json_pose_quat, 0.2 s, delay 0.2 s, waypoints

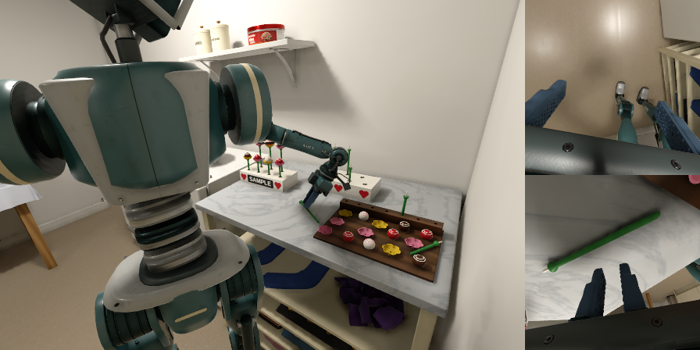R 180 -462 51, 21 49 -84, -92 40 0, 19. L 473 317 269, 0 0 -100, 0 -100 0, 110. Base. Camera -513 -33 508, 87 -32 -38, -38 -92 -8
{"right": {"position": [0.180, -0.462, 0.051], "rotation": [0.232, -0.526, 0.804, 0.155], "gripper": 0.019}, "left": {"position": [0.473, 0.317, 0.269], "rotation": [0.000, 1.000, 0.000, 0.000], "gripper": 0.110}, "base": [0.000, 0.000, 0.000]}

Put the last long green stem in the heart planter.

{"right": {"position": [0.178, -0.462, 0.052], "rotation": [0.211, -0.620, 0.734, 0.182]}}
